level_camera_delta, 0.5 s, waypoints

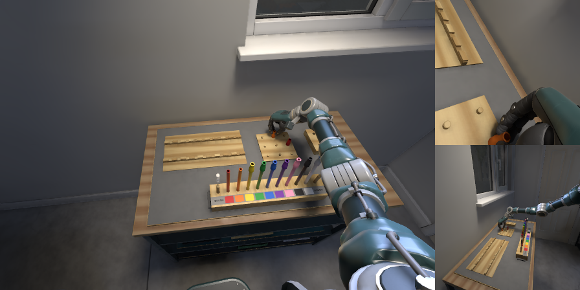R 258 662 588, 0 100 0, -64 0 77, 4, tips 15 37 124, 24 57 125, 6 55 125, -10 40 62, -21 40 56. Base. Head -10 52. Camera 716, 0 79 61, 100 0 0

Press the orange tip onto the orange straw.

R495468492500499500496t501508498i498493497m500494498r500501496l500502496 B500500500
